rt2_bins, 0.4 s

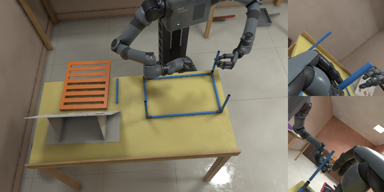R 410 -141 952, 3 66 -76, 2 75 66, 42, tips 17 17 124, 26 76 124, 6 76 125, -13 40 67. L 408 63 916, -24 -97 0, -97 24 -1, 7, tips 15 -29 124, 24 -53 124, 6 -52 124, -14 -43 56. Base. Camera 1136 -540 2051, -50 10 -86, 30 95 -6

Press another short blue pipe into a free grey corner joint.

0 128 128 128 128 128 128 145 128 128 128 128 128 128 128 128 128 128 128 128 129 123 126 143 132 128 255 128 128 128 128 128 128 128 128 128 128 128 128 128 128 128
